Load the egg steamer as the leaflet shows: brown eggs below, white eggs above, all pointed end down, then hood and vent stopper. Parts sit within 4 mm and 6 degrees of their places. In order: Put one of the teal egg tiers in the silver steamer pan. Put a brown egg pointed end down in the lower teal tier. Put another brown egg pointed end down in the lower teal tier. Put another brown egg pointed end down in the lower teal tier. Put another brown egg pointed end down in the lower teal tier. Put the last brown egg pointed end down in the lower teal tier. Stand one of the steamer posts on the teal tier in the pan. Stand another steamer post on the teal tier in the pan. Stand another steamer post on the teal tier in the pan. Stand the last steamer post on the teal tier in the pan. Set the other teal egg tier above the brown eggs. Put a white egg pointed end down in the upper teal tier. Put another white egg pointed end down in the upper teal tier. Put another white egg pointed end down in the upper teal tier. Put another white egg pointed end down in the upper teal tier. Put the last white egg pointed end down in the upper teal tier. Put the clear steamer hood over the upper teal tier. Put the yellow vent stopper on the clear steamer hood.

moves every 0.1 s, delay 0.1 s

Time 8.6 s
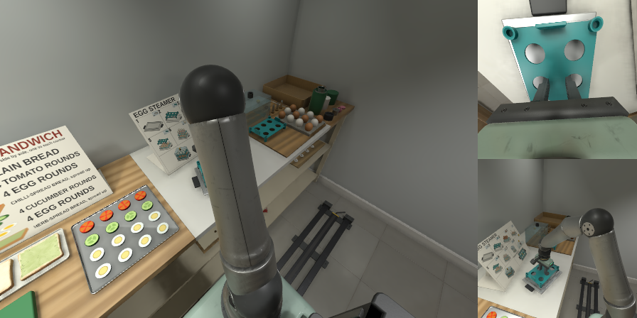C543 R479649393498600507458492591030e489533319 E456544

R504501497499501501500
R503503498496500499500
R501506500493500497500
R500509501
R499510501499500499500
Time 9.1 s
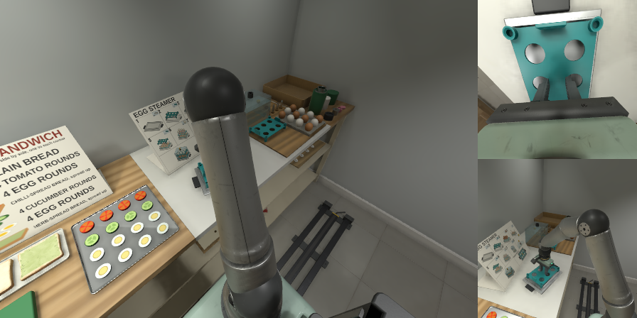C543 R480652392500600501459500591030e488535323 E456544

R500507501
hold
hold
R500500501500500500518
hold
hold
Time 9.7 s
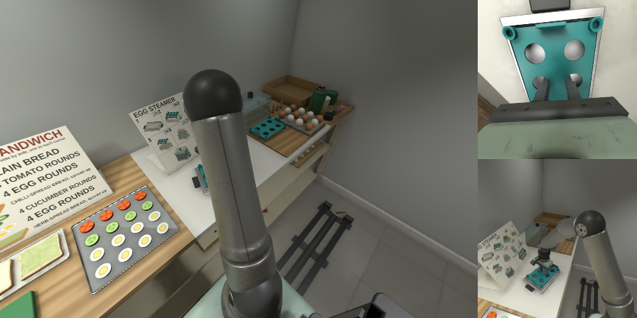C543 R480653393500600500459500591049e487536324 E456544

hold
R500499500
R499490500
R500479500
R500467499e510489484
R500460500
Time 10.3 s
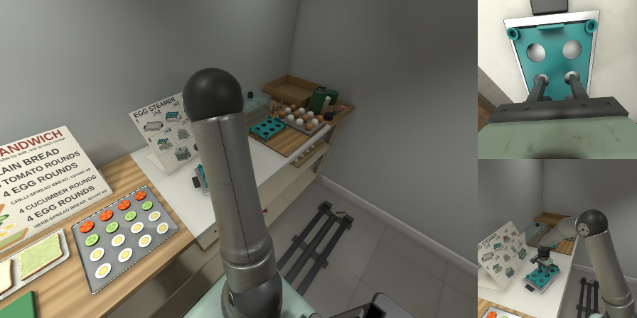C543 R480647393500600500459500591048e489533320 E456544

R500464500
R500475500
R500488500
hold
hold
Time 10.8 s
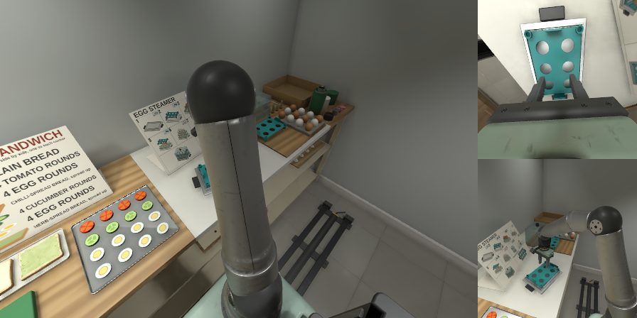C543 R480633393500600500459500591048e492530314 E456544

R500500500
hold
B500496500
B500489500
B500481500
B500473500
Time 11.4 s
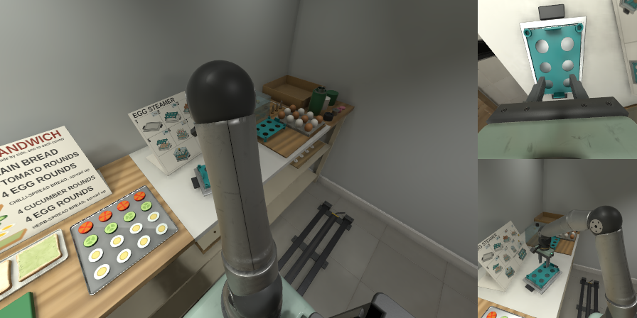C543 R480633393500600500459500591048e493530315 E456544

B500466500
B500460500
B500454500
B500448500
B500443500
